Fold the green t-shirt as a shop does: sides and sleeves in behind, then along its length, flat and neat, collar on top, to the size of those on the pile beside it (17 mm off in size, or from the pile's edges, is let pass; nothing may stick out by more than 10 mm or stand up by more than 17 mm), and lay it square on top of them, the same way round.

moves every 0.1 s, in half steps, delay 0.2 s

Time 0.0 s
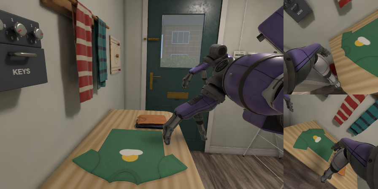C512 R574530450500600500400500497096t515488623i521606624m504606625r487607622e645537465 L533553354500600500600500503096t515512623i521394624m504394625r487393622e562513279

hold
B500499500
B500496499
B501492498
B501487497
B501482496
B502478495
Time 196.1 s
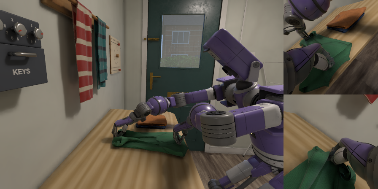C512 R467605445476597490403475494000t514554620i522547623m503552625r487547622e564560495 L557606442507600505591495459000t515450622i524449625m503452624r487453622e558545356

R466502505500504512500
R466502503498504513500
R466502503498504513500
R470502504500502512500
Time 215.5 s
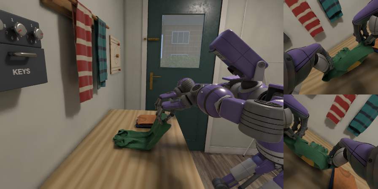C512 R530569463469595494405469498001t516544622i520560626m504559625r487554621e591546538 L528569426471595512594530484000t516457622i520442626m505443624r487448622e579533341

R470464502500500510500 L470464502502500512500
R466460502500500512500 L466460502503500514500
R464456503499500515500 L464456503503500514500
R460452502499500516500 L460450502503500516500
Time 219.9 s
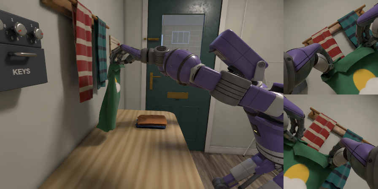C512 R471498467419559493441419499000t516545622i521561626m503559625r487554621e576524513 L468498430422559521558581490000t516456622i519441626m505442625r487448622e570516367

hold
hold
hold
hold
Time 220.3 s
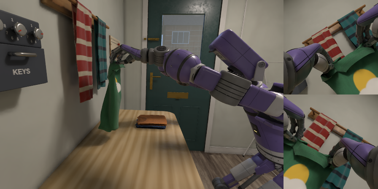C512 R471498467419559493441419499000t516545622i521561626m503559625r487554621e576524513 L468498430422559521558581490000t516456622i519441626m505442625r487448622e570516367

hold
hold
hold
hold
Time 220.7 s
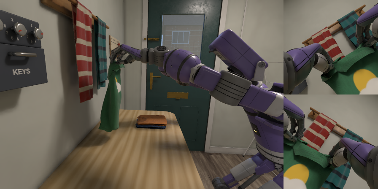C512 R471498467419559493441419499000t516545622i521561626m503559625r487554621e576524513 L468498430422559521558581490000t516456622i519441626m505442625r487448622e570516367

hold
hold
hold
hold
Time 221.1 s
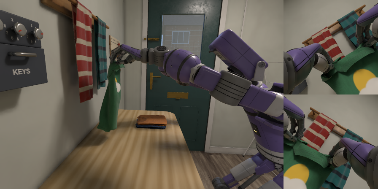C512 R471498467419559493441419499000t516545622i521561626m503559625r487554621e576524513 L468498430422559521558581490000t516456622i519441626m505442625r487448622e570516367

hold
hold
hold
hold
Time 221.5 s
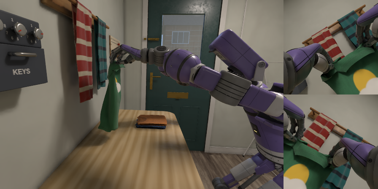C512 R471498467419559493441419499000t516545622i521561626m503559625r487554621e576524513 L468498430422559521558581490000t516456622i519441626m505442625r487448622e570516367

hold
hold
hold
hold
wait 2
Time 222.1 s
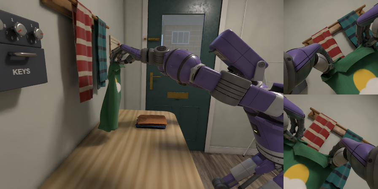C512 R471498467419559493441419499000t516545622i521561626m503559625r487554621e576524513 L468498430422559521558581490000t516456622i519441626m505442625r487448622e570516367

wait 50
R500502500 L500502500
R500504500 L500504500e505496495
R500508502e501498504 L500508498
R500512502 L500512500
R500516500500500498500 L500518500500500498500
